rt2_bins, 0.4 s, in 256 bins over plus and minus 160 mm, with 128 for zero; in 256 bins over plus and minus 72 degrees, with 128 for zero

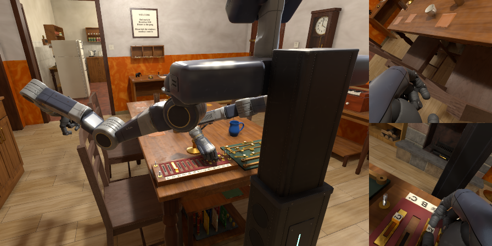R 393 -45 797, -9 -30 -95, -99 -8 12, 2, tips 19 33 107, 19 56 108, 7 45 63, -10 43 56, -22 42 51. L 491 588 1013, 0 -1 -100, -88 47 0, 13, tips 17 -27 107, 17 -67 108, 6 -43 74, -10 -40 66, -21 -39 60. Base. Camera -449 394 1375, 88 -30 -36, -32 -95 -1

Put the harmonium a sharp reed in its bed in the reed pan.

0 130 128 125 128 122 128 255 128 128 128 128 128 128 128 128 128 128 128 128 128 128 128 128 128 128 128 128 128 220 128 128 128 128 128 128 128 128 128 128 128 128 128 128 128 128 128 128
